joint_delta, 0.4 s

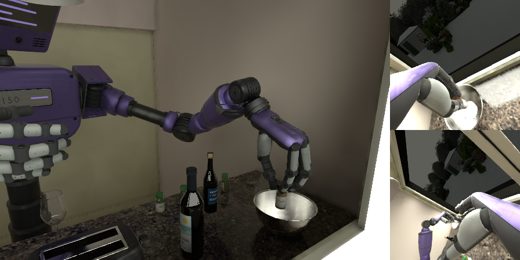R joints 44 37 -25 130 64 -49 101, 668 -46 407, -7 100 -1, 99 6 -15, 168, tips 26 -18 216, 37 182 218, 7 183 219, -22 184 213, -49 181 180. L joints 68 38 -31 78 44 -80 14, 1005 515 164, 8 -1 -100, -100 4 -8, 13, tips 28 -59 217, 37 -93 218, 7 -103 220, -22 -94 213, -48 -98 191. Torso joints 353. Camera 1329 -195 525, -69 69 -24, 71 70 -1

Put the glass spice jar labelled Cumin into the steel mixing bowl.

R499500500500499500500500 L494501499505493505505487t497482495i500504499m501514494l500500500
